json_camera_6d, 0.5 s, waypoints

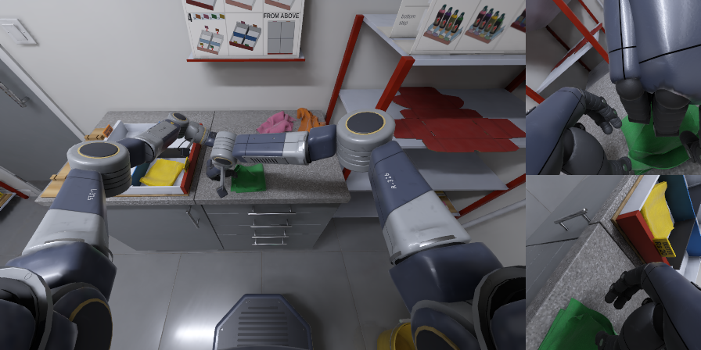R -125 5 701, 35 24 91, -94 6 34, 36, tips 15 22 124, 24 72 125, 7 72 125, -10 41 66, -21 39 60. L -109 -63 761, 34 57 75, -94 24 25, 36, tips 15 -21 125, 23 -72 125, 7 -72 125, -10 -40 66, -22 -39 60. Base. Head 0 52. Camera 637, 0 -61 -79
{"right": {"position": [-0.125, 0.005, 0.701], "rotation": [-0.027, 0.970, -0.241, -0.938, 0.059, 0.342], "gripper": 0.036, "thumb": [0.015, 0.022, 0.124], "index": [0.024, 0.072, 0.125], "middle": [0.007, 0.072, 0.125], "ring": [-0.010, 0.041, 0.066], "little": [-0.021, 0.039, 0.060]}, "left": {"position": [-0.109, -0.063, 0.761], "rotation": [0.035, 0.790, -0.612, -0.939, 0.235, 0.250], "gripper": 0.036, "thumb": [0.015, -0.021, 0.125], "index": [0.023, -0.072, 0.125], "middle": [0.007, -0.072, 0.125], "ring": [-0.010, -0.040, 0.066], "little": [-0.022, -0.039, 0.060]}, "base": [0.000, 0.000, 0.000], "head": [0.000, 0.908]}

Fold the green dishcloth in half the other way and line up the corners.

{"right": {"position": [-0.095, 0.002, 0.696], "rotation": [-0.173, 0.936, -0.308, -0.967, -0.101, 0.236], "gripper": 0.030, "thumb": [0.015, 0.026, 0.124], "index": [0.024, 0.071, 0.125], "middle": [0.007, 0.070, 0.125], "ring": [-0.010, 0.040, 0.065], "little": [-0.021, 0.039, 0.059]}, "left": {"position": [-0.118, -0.066, 0.750], "rotation": [0.159, 0.779, -0.607, -0.927, 0.329, 0.179], "gripper": 0.026, "thumb": [0.015, -0.029, 0.123], "index": [0.023, -0.069, 0.125], "middle": [0.007, -0.068, 0.124], "ring": [-0.010, -0.040, 0.066], "little": [-0.021, -0.039, 0.060]}, "base": [0.000, 0.000, 0.000], "head": [-0.012, 0.904]}
